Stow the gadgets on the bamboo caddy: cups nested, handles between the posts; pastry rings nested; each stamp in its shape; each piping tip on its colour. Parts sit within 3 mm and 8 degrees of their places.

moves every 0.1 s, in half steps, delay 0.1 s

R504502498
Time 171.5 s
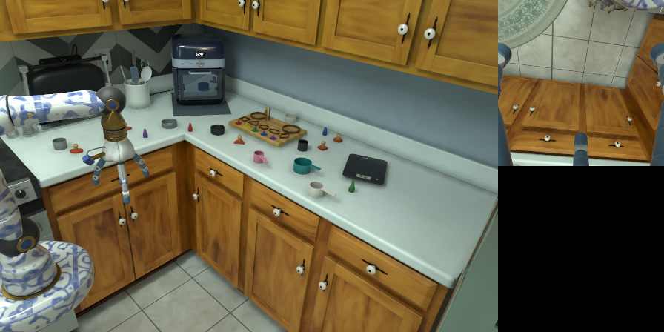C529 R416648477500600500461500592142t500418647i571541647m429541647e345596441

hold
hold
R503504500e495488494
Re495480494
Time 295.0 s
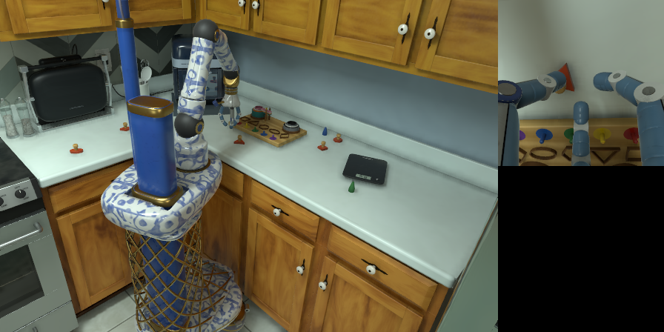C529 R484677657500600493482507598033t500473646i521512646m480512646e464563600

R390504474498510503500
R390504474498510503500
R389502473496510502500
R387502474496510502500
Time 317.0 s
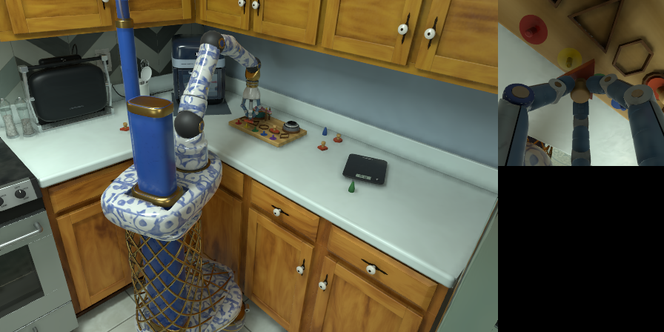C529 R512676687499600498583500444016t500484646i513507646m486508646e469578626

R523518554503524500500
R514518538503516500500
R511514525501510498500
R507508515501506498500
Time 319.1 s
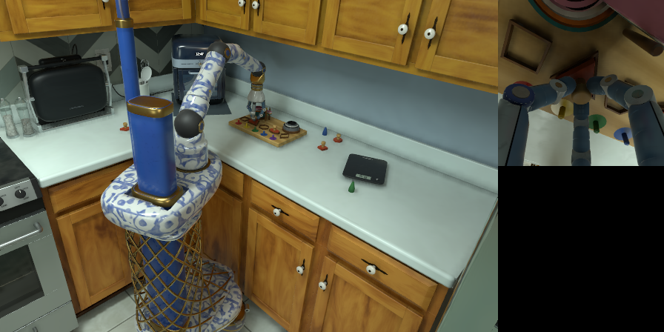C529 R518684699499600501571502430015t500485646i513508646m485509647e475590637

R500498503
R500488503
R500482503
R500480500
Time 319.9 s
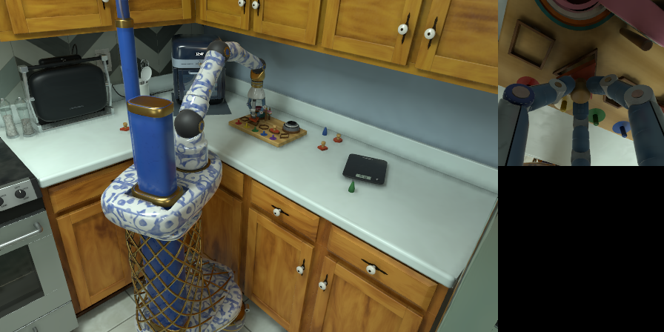C529 R518680699499600501571502430016t500484646i513508646m485508647e474588636

Ri491493495m512494494
hold
R500500500497500500500
R502500501496498499500
R500502503494496501500
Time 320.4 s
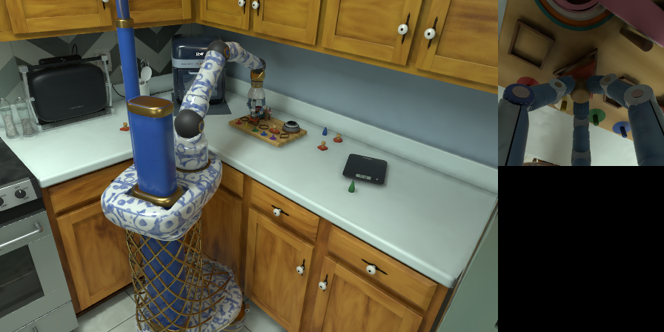C529 R518680699499600501571501430016t500484646i513507646m486508647e474589636

R500502503494496501500
R502504501
R500506500497498500500
R500506500
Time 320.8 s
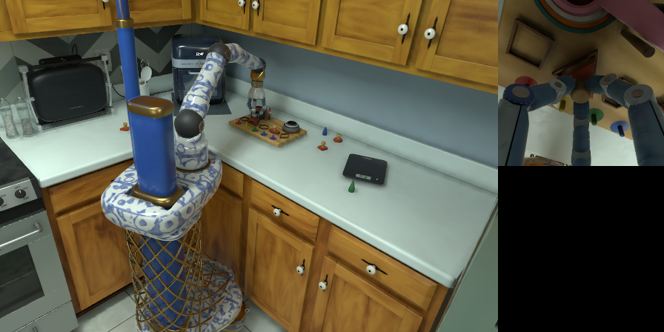C529 R518681700498600497573499432016t500484646i513507646m486508647e475591638

R500506500
Rt500508496i490495495m511493494
hold
hold
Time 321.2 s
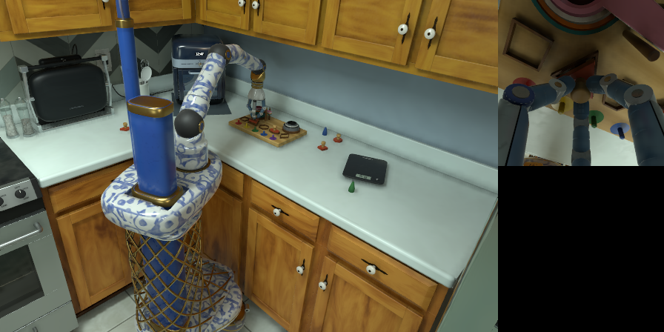C529 R518682700498600496573499432016t500484646i513507646m486508647e475592638

R498500499504504498500
R498502496507506498500
hold
R500502497
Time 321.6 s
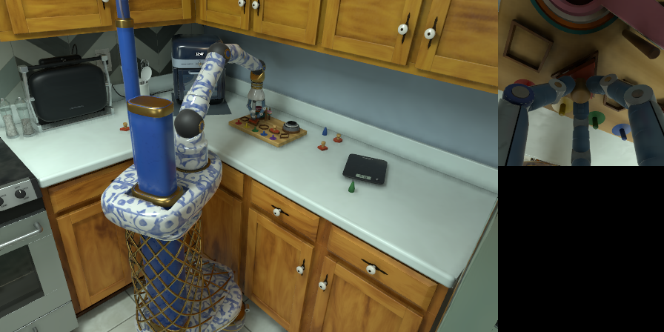C529 R518682700499600499572500430016t500484646i513508646m486508647e474590637

R502504501500502500500
R500506500
R500506500
R500508500
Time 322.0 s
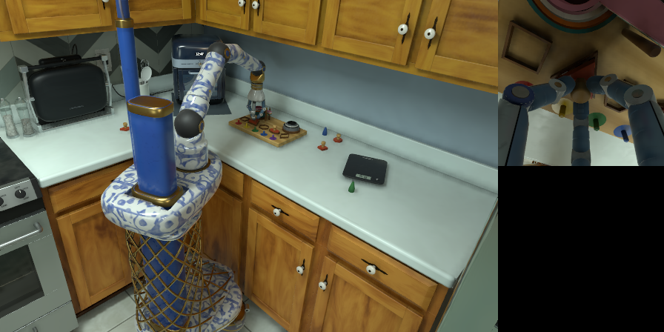C529 R518683699499600499571500429016t500484646i513508646m486508647e474590637

R500508500
R500508500
hold
hold
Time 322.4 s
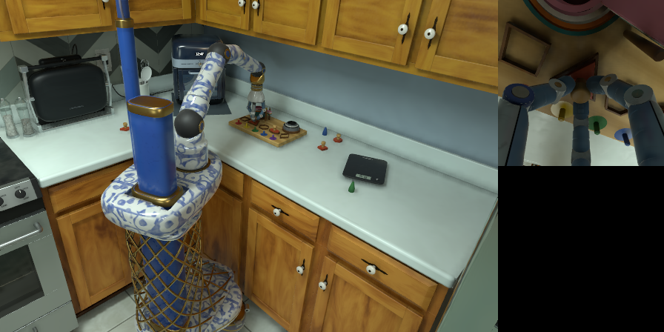C529 R518685699499600499571500429015t500484646i513508646m486508646e475591638

Rt500497499i502501500m498501500
hold
Rt500497500i502502500m498502500
Rt500496499i502502499m498502499
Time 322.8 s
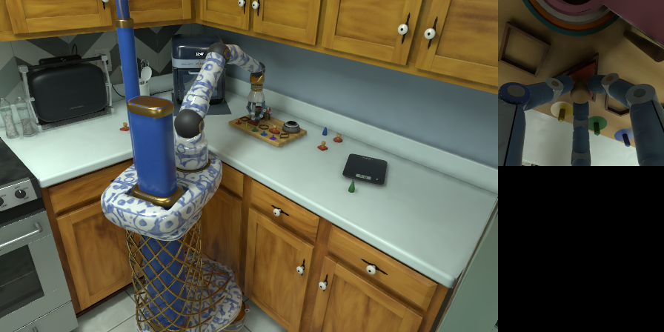C529 R518685699499600499571500429020t500482645i515508646m484509646e475591638

Rt500495500i502502499m498502499
Rt500494501i503501500m497501500
Ri504502500m496502500
Rt500497501i504502501m496502501
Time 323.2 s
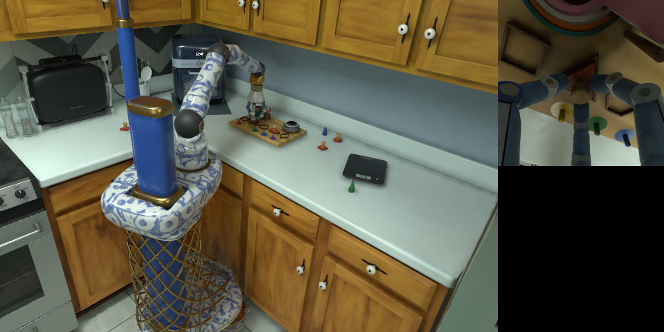C529 R518685699499600499571500429027t500476646i517510646m482511646e475591638

Ri504502501m496502501
Ri504502501
hold
hold
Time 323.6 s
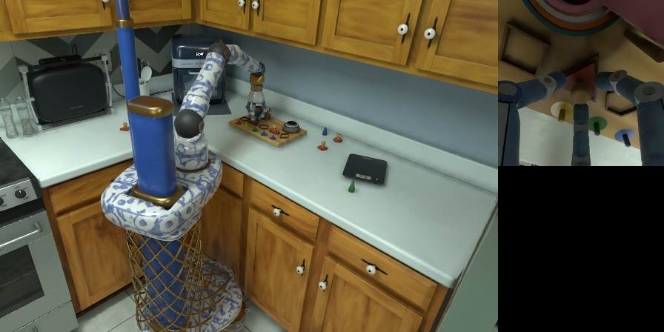C529 R518685699499600499571500429035t500474646i522512647m478513647e475591638

R500488500
R502476497
R515466493501498498500
R534462490504496495500
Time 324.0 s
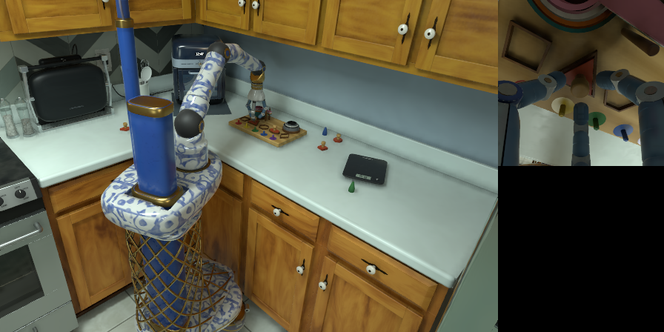C529 R518682699499600499571500430036t500474646i523513647m478513647e474590637

R561470485507494490500
R582480476508492486500
R597490472509492484500
R604492470509492484500
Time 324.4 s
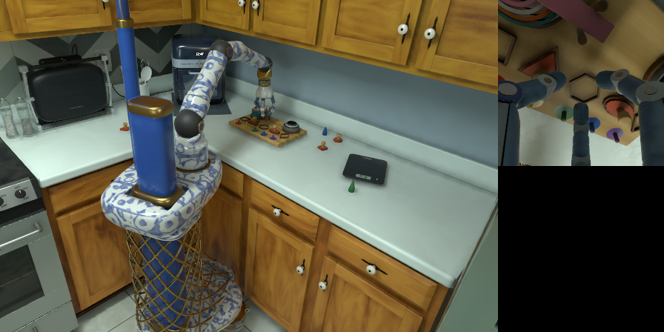C529 R532676695507600504574498433036t500474646i523513647m478513647e477588634

R604494470509490484500
R604494470510490483500
R604494470510490483500
R604496470509490482500
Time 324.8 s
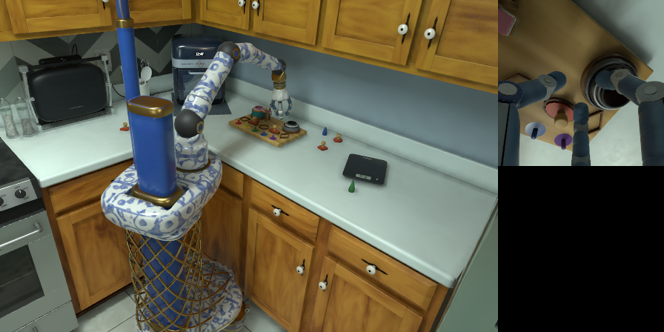C529 R554675690517598512578494438036t500474646i523513647m478513647e485588630

R604500470509492482500
R603502471509492482500
R603506471509492482500
R604512470509490482500
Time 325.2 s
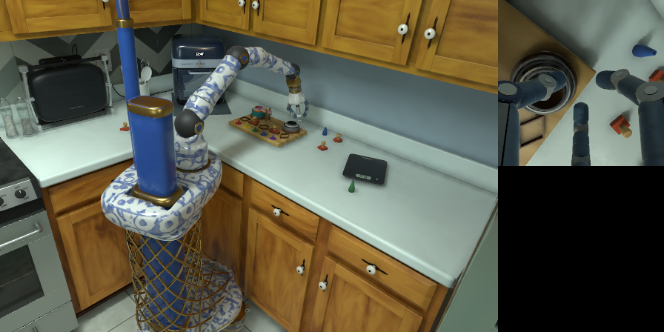C529 R579675683529594519581486443036t500474646i523513647m478513647e497592625

R604514470509490482500
R603512471509492482500
R603514471507492480500
R602514473507492480500
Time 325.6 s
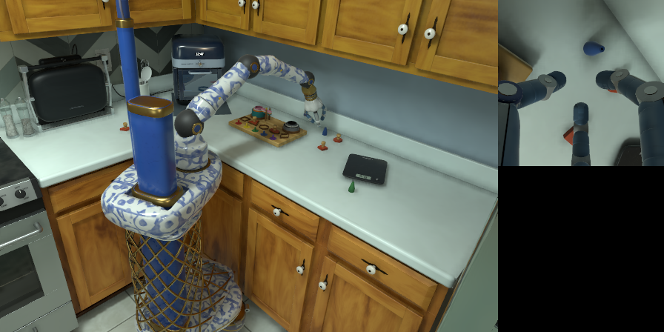C529 R598678677538589525582480447036t500474646i523513647m478513647e505598622

R596514474509492482500
R584512477507494483500
R559508484505496486500
R536504492504496491500
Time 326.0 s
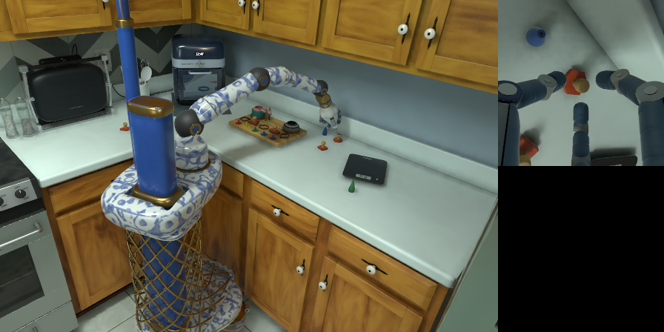C529 R618680672547583531582472450036t500474646i523513647m478513647e516609617

R518500496
hold
hold
hold
hold
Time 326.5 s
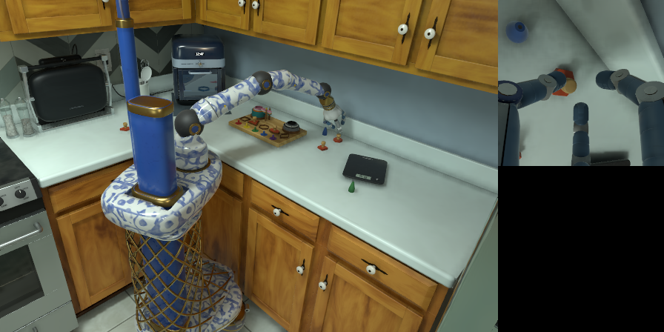C529 R621681671549581533582471451036t500474646i523513647m478513647e519612615

hold
R499500502
R498500503
hold
hold
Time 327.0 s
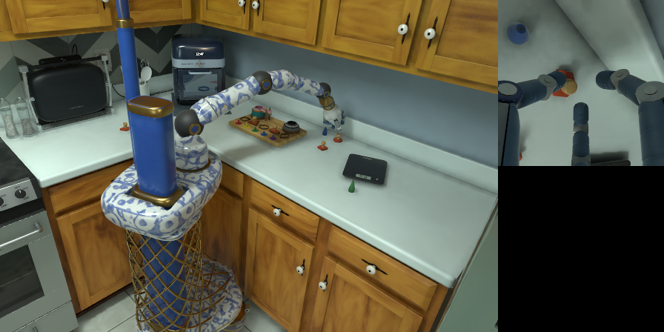C529 R621681671549581533582471451036t500474646i523513647m478513647e518612615

hold
R508504499500502500500
R516514499
R516530499
R510544500
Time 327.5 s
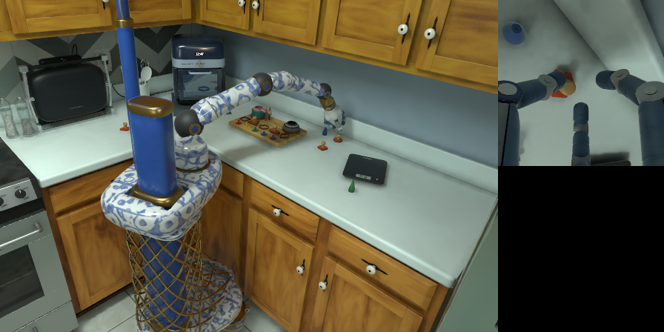C529 R622682671549581533582471450036t500474646i523513647m478513647e520615616

R504540501
R502528501
R500514500
hold
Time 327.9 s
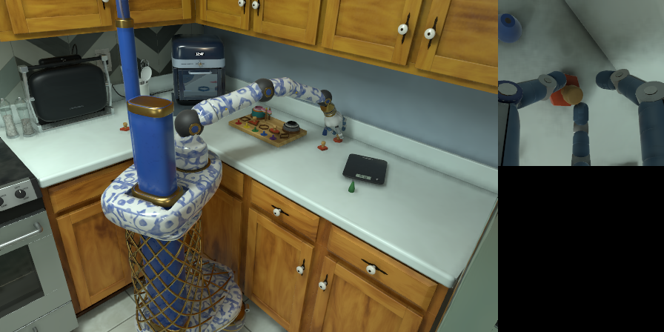C529 R623690671549581532582471450036t500474646i523513647m478513647e521620616

hold
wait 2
Rt500503501m503499501
hold
Rt500503501
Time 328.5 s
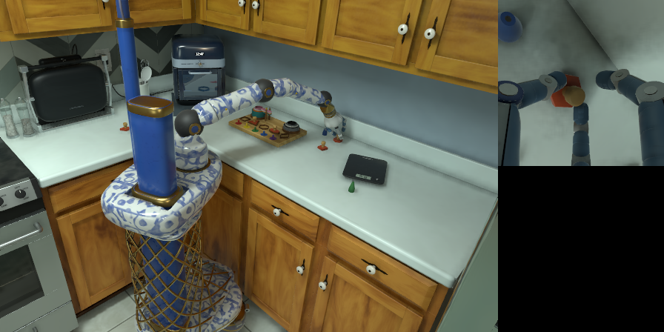C529 R623690671549581533582471450035t500475647i523513647m478513647e521620616

Rt500505500m502498501
Rt500506499m502498500
Rm503498500
Rm504498499
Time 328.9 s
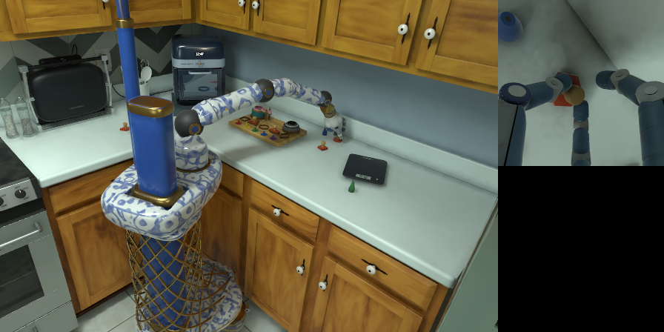C529 R623690671549581532582471450029t500481647i523513647m481511648e521620616

Rt500502500
Rt500503499m504497499
Rt500504499
Rt500505498
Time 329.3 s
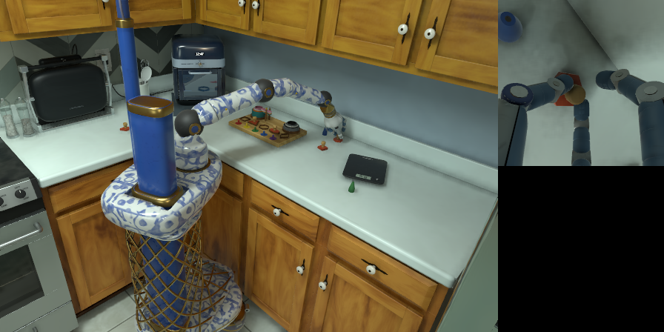C529 R623690671549581533582471450027t500482647i523513647m483511648e521620616

Rt500505498
R500498500
R500488500
R497474500
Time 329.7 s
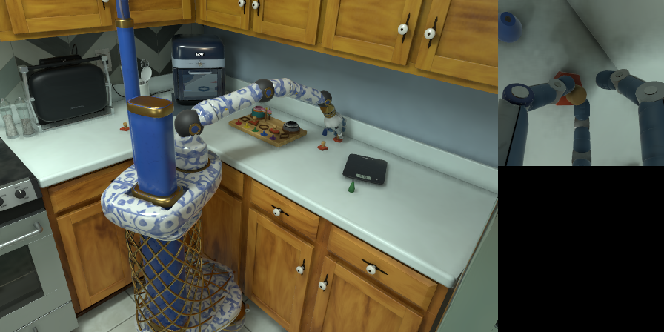C529 R623690671549581532582471450026t500484646i523513647m483511649e521620616

R483458503500494500500
R466450505500484500500
R448446507500474500500
R434452509499468502500
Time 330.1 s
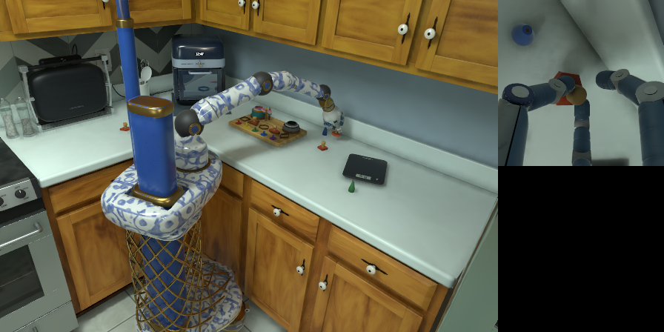C529 R619681672547581536585470456026t500484646i523513647m483512649e519613615

R426464513499464502500
R423478513499462502500
R421484514499460502500
R421484514499460502500
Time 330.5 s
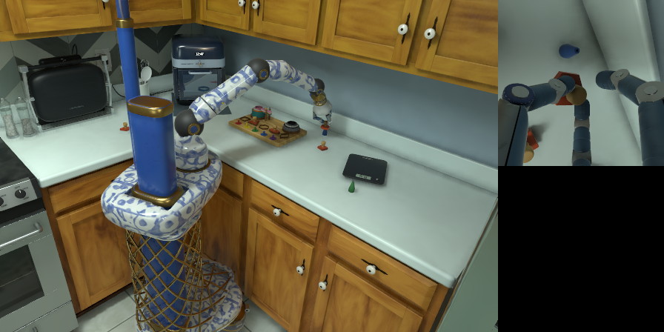C529 R601674676535581547594470482026t500484646i523513647m483512649e513595606

R421484514500462503500
R423486513500462503500
R423484513499460502500
R423486513499460502500
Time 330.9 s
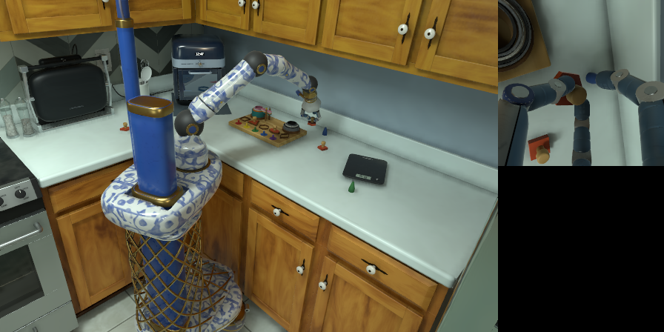C529 R587671678523581554595470505026t500484646i523513647m483512649e511590601

R422490512500460503500
R422494512500460503500e500490473
R422498512499460502500
R423500513499462502500
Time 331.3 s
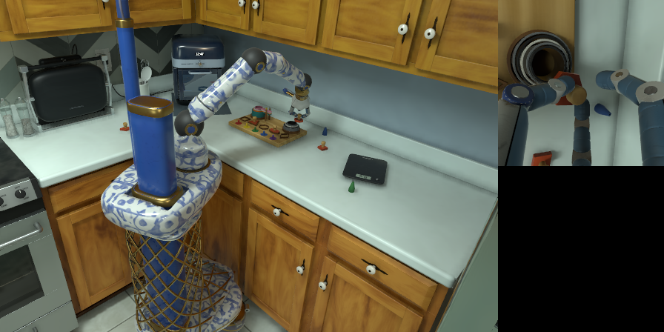C529 R570669681507581558590470531026t500484646i523513647m483512649e510586595

R422500515500462503500
R423500513500460503500
R423504513499460502500
R423508513499462502500
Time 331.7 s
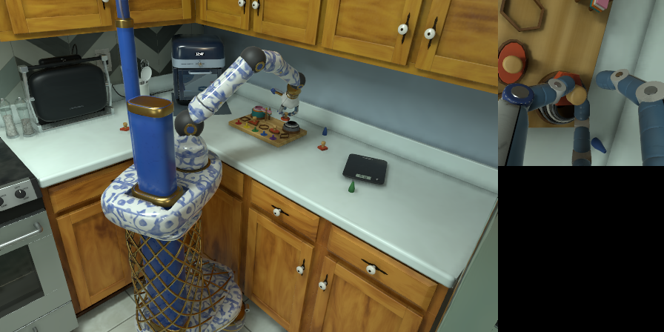C529 R554669684491581558578470554026t500484646i523513647m483512649e509584593

R425514514499462502500
R429518512500464500500
R436530510500468500500
R446536510499472502500
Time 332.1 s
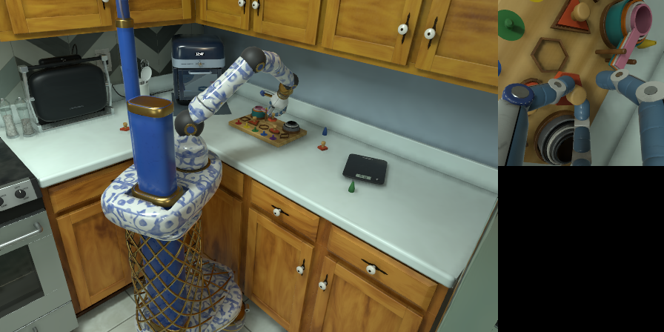C529 R538672687476581553561470573026t500484646i523513647m483512649e509584594

R462532507499480502500
R474522505500488503500
R483512503500492500500
R492508501500494500500
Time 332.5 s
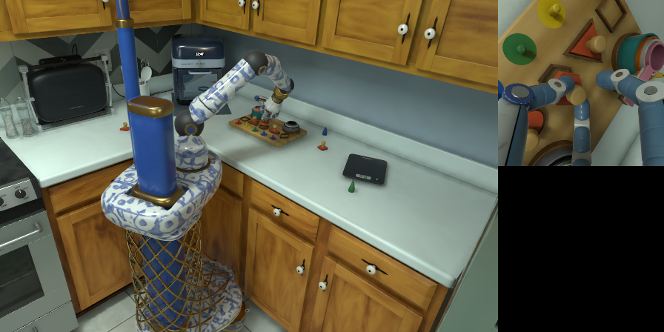C529 R530678688469581550552471580026t500484646i523513647m483512649e511587596

R497504500
R498502499
hold
hold
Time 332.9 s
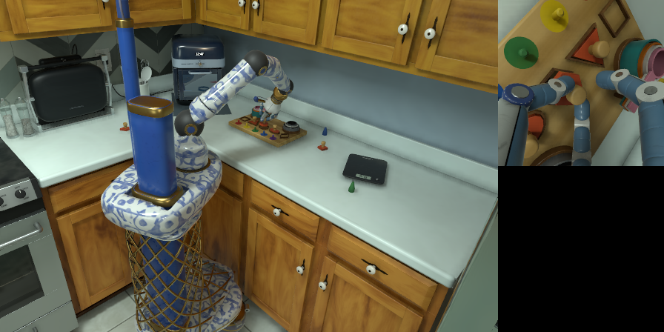C529 R529679688468581549550471581026t500484646i523513647m483512649e511588597

R500500500
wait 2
R500500500502500497500
R500500497504502495500
R498498496502504494500
R498498496502504494500
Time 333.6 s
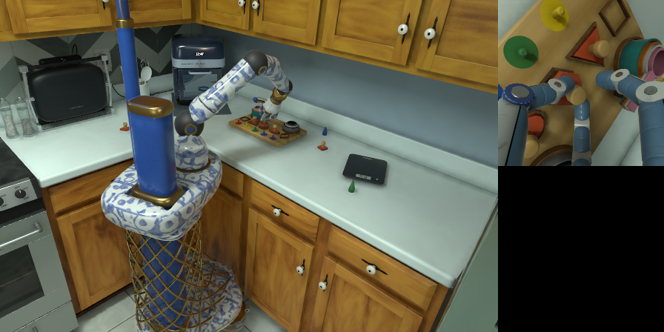C529 R529680688470581550550468581026t500484646i523513647m483512649e511587596

R498500499504502495500
R500502500
R500504500
R500504500
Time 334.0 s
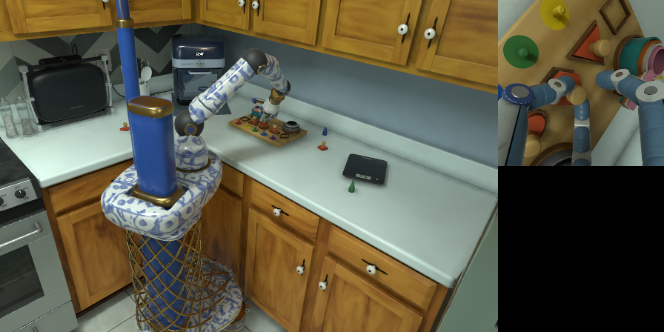C529 R529680688473581552550466579026t500484646i523513647m483512649e510586595

hold
hold
hold
R500500500497500500500
R500502500
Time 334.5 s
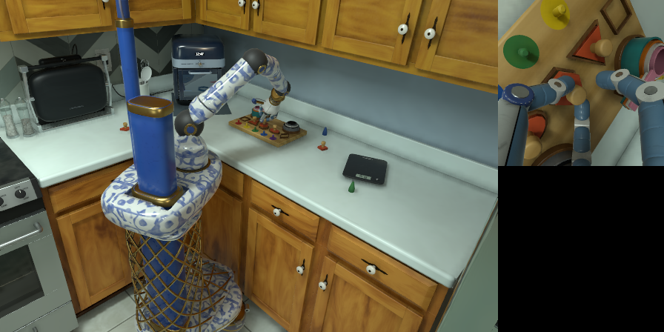C529 R529680688473581552550466579026t500484646i523513647m483512649e510586595

R500504500
R500506500
R500508500
R500508500
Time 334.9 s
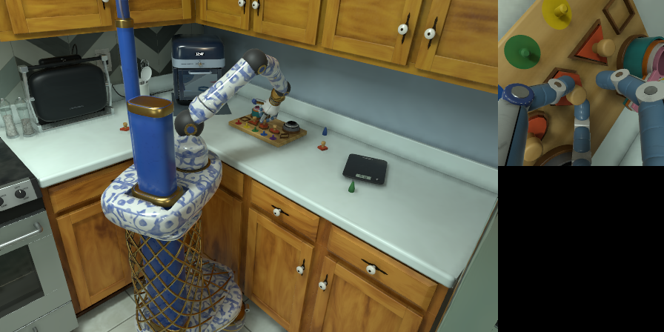C529 R529681688473582551550467580026t500484646i523513647m483512649e510586596

R500508500
R500506500
hold
hold
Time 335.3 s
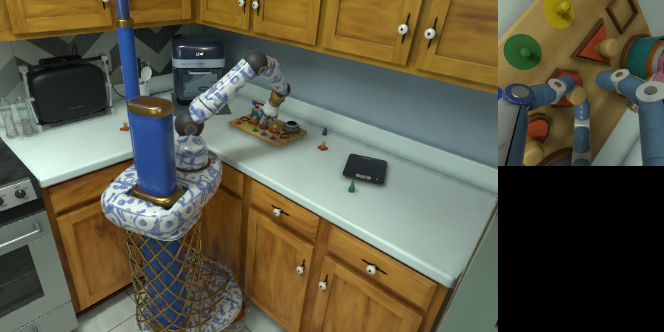C529 R529683688473582551550467580026t500484646i523513647m483512649e511587596

hold
hold
Rt500497499m497502500
hold
Rt500497499
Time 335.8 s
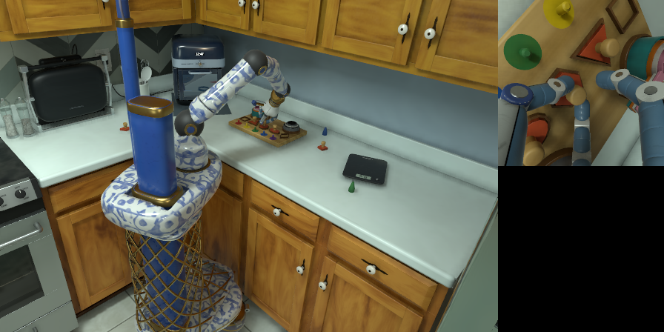C529 R529683688473582551550467580028t500482646i523513647m482512649e511587596

Rt500496499m497501499
Rt500495500m497501499
Rt500493501
Rt500493502m497501499
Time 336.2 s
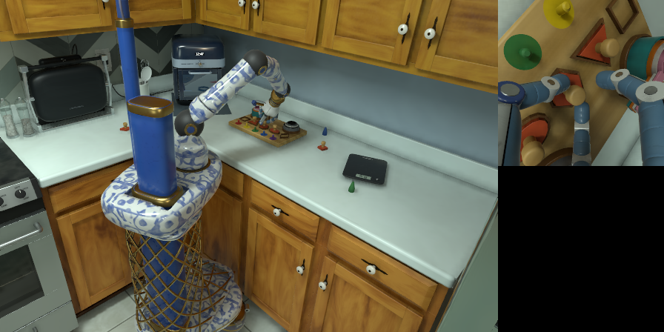C529 R529683688473582551550467580034t500477645i523513647m478514648e511587596

hold
Rm498500499
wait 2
R501488498t500502499i497499499m503498499
R502478497498500499500t500506498i493496497m507496497
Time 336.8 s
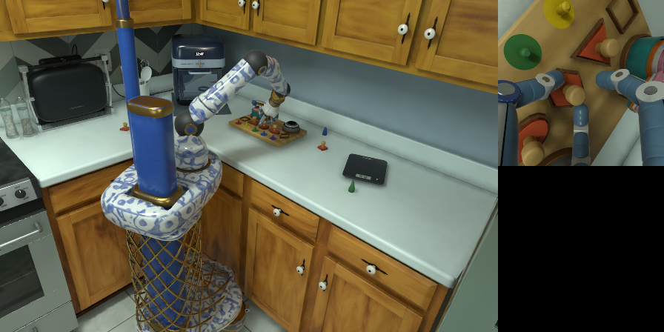C529 R529683688473582551550467580039t500472647i523513647m476514647e511587596

R512470491496504499500t500501500i498499500m501499500
R526470485494508501500t500503499i496498499m503498499
R550474472489512502500t500499501i503502502m498501502
R571480460484518501500i503502501m499501501
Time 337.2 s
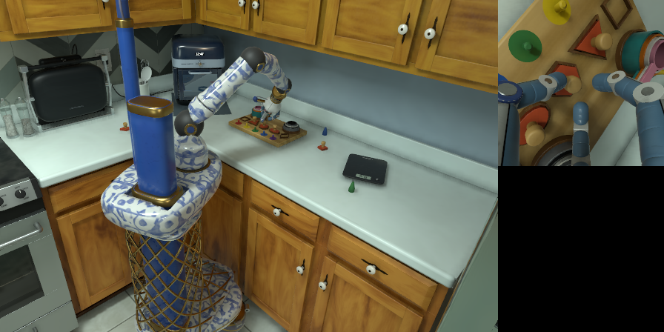C529 R532678686475583550553469579031t500475646i519511646m479512646e509584595

R584488453483522500500
R589494449483524500500i502501500
R592500449483526500500
R592506449483528500500
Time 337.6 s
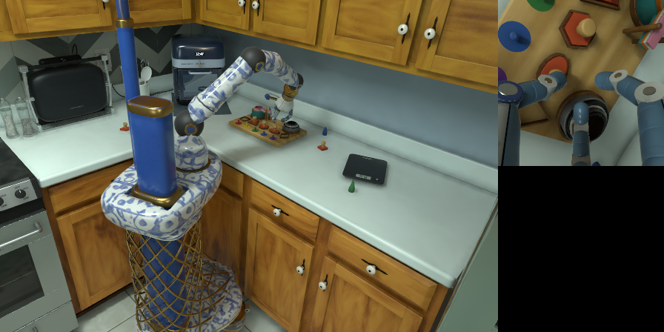C529 R548675676481588543564478574034t500474647i522513647m479513646e509585595

R591512447481528499500
R591514447482526497500
R591514450484526495500
R592512449486528495500
